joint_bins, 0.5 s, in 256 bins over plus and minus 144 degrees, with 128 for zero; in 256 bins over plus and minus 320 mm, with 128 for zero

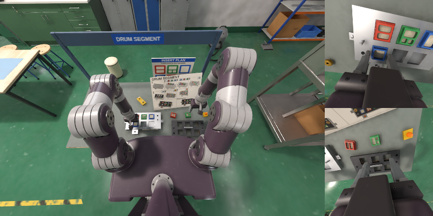R joints 11 31 21 115 0 13 -12, 375 -249 175, -1 0 -100, 1 -100 0, 60. L joints 6 27 63 89 15 1 -22, 332 217 63, 0 0 -100, -1 -100 0, 50. Torso joints 886. Base. Camera 8 -1 884, 48 -1 -87, -2 -100 0

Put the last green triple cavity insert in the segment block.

127 142 135 110 129 125 128 163 138 140 100 137 116 134 131 136 128 128 128 128
